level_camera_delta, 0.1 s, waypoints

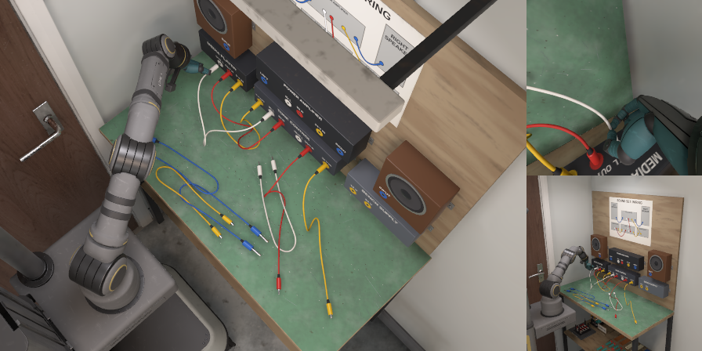R -146 1475 914, 83 56 -4, -42 66 62, 0, tips 13 30 91, 16 45 93, 5 38 52. Base. Camera 1593, 0 92 39, 100 0 0

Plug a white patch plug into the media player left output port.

R507500505500500500501t504518488i504482486m500500500 B500500500
